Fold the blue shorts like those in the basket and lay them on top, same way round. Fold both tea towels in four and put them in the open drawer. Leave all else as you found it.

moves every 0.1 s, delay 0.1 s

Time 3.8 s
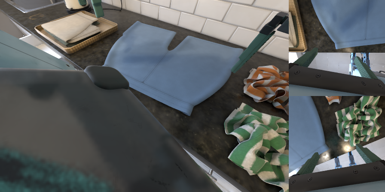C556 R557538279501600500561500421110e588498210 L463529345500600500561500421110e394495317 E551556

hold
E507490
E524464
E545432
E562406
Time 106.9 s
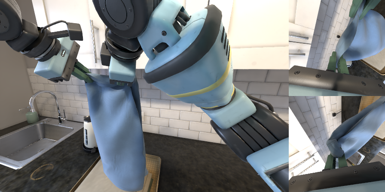C515 R483510333475556579497581442009e553532299 L456510341528557577497581441007e383525276 E500515

hold
hold
hold
hold
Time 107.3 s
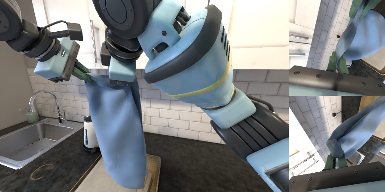C515 R483510333475556579497581442009e553532299 L456510341528557577497581441007e383525276 E500515

hold
hold
hold
hold
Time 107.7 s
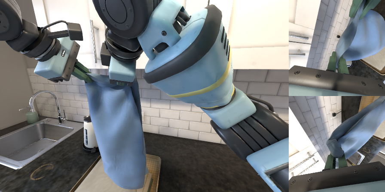C515 R483510333475556579497581442009e553532299 L456510341528557577497581441007e383525276 E500515

hold
hold
hold
hold
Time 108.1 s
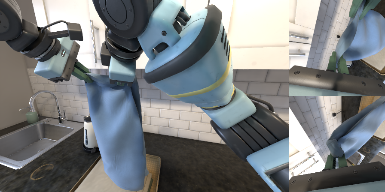C515 R483510333475556579497581442009e553532299 L456510341528557577497581441007e383525276 E500515

hold
hold
hold
hold
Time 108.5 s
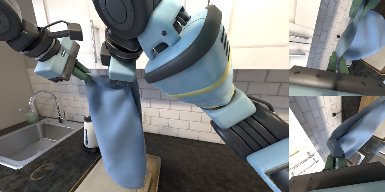C515 R483510333475556579497581442009e553532299 L456510341528557577497581441007e383525276 E500515

hold
B500498499
B500494497
B499489494
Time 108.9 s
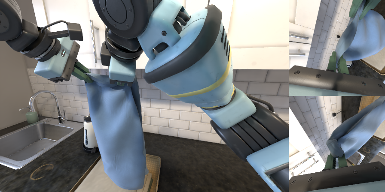C515 R483510333475556579497581442009e554532299 L456510341528557577497581441007e384525277 E500515

B498485491
B498481489
B498478487
B498474484
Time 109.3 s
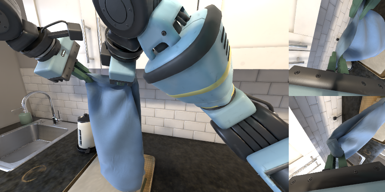C515 R483510333475556579497581442009e555532299 L456510341528557577497581442007e385525277 E500515

B498471483
B497468481
B497466480
B496464479
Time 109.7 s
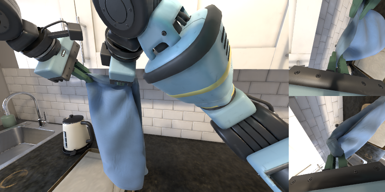C515 R483510333475556579497581441009e555532298 L456510341528557577497581441007e386525277 E500515

B496463478
B496463478
B497463478
B497463478
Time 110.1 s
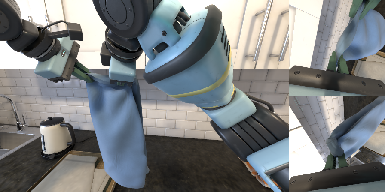C515 R483510333475556579497581442009e555532298 L456510341528557577497581441007e386525277 E500515

B497464479
B496465480
B497467481
B497469482
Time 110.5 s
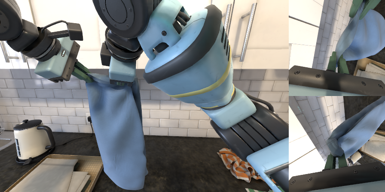C515 R483510333475556579497581442009e555532298 L456510341528557577497581441007e385525277 E500515

R499499500 B497473483
B498476485
B499480488
B499483491
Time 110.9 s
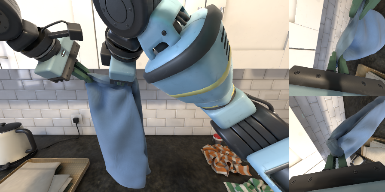C515 R483510333475556579497581442009e554531299 L455510341528557577497581441007e384525277 E500515

B499488493
B499492495
hold
hold
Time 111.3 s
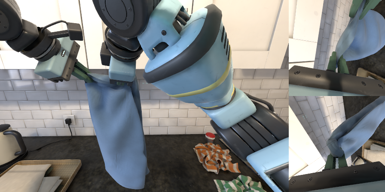C515 R483510333475556579497581442009e552531299 L455510341528557577497581442007e383525276 E500515

hold
hold
hold
hold
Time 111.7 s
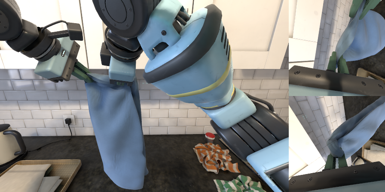C515 R483510333475556579497581442009e553531299 L456510341528557577497581442007e383525276 E500515

hold
hold
hold
hold
